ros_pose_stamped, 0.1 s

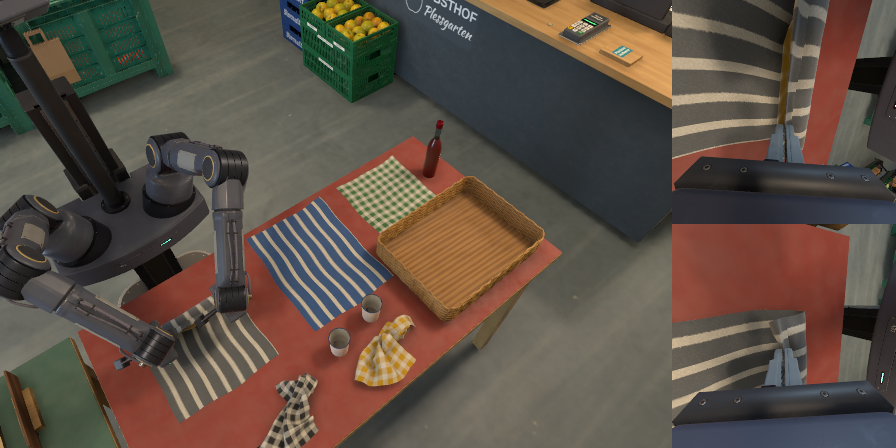R 456 -95 58, -50 1 -87, -87 1 50, 2. L 461 102 57, -49 1 -87, -87 0 49, 2. Base. Camera 1118 1 1216, -47 36 -80, 62 78 -1
right_pose: {position: {x: 0.4560, y: -0.0945, z: 0.0585}, orientation: {x: 0.678, y: -0.688, z: -0.183, w: 0.180}}
right_gripper: {position: 0.0022}
left_pose: {position: {x: 0.4606, y: 0.1024, z: 0.0569}, orientation: {x: 0.682, y: -0.685, z: -0.183, w: 0.179}}
left_gripper: {position: 0.0023}
base: {forward: 0.0000, left: 0.0000, turn_left: 0.000}

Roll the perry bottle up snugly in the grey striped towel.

right_pose: {position: {x: 0.4565, y: -0.0944, z: 0.0578}, orientation: {x: 0.678, y: -0.688, z: -0.183, w: 0.182}}
right_gripper: {position: 0.0025}
left_pose: {position: {x: 0.4609, y: 0.1025, z: 0.0558}, orientation: {x: 0.682, y: -0.685, z: -0.183, w: 0.179}}
left_gripper: {position: 0.0031}
